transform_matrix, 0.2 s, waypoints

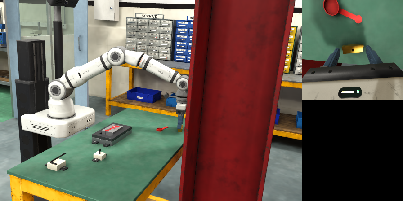R 745 120 36, -1 0 -100, -21 98 0, 70. Base. Camera 1186 -1329 573, -38 89 -27, 91 40 5
matrix: -0.978 -0.208 -0.009 0.745 -0.208 0.978 0.000 0.120 0.008 0.002 -1.000 0.036; gripper: 0.070
base: 0.000 0.000 0.000

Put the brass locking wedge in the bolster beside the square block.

matrix: -0.978 -0.208 -0.007 0.745 -0.208 0.978 0.001 0.121 0.007 0.002 -1.000 0.030
